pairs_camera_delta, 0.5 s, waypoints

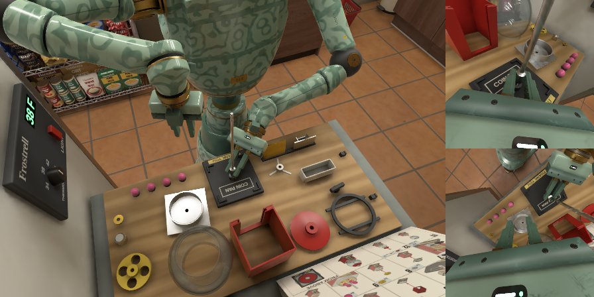R -95 -43 679, 5 55 84, 100 4 -9, 26. L 30 66 816, -47 88 -5, -85 -43 32, 17. Base. Camera 792, -4 -55 -84

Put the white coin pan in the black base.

R: position x=+0 y=+0 z=+0 | L: position x=+6 y=-13 z=-3 rotation rx=+0.1 ry=+0.3 rz=+0.3 grip=+17 | base forward=+0 left=+0 turn_left=+0.0
